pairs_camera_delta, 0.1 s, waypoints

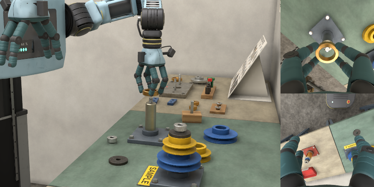R -244 -82 889, -2 97 23, 57 -18 80, 112, tips 19 -66 131, 19 66 131, -19 66 131, -19 -66 131. L 34 -13 1262, -1 97 23, 58 20 -79, 32, tips 19 24 130, 19 -25 131, -19 -26 131, -19 25 131. Base. Camera 1302, 1 -97 -23

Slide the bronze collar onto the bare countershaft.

R: position x=+0 y=+0 z=+0 rotation rx=+0.0 ry=+0.0 rz=-0.1 | L: position x=+1 y=+12 z=+2 rotation rx=+0.3 ry=+0.3 rz=+0.2 grip=-14 thumb thumb_x=+0 thumb_y=-12 thumb_z=-3 index index_x=+0 index_y=+19 index_z=-6 middle middle_x=+0 middle_y=+21 middle_z=-7 ring ring_x=+0 ring_y=-19 ring_z=-6 | base forward=+1 left=+0 turn_left=+0.0
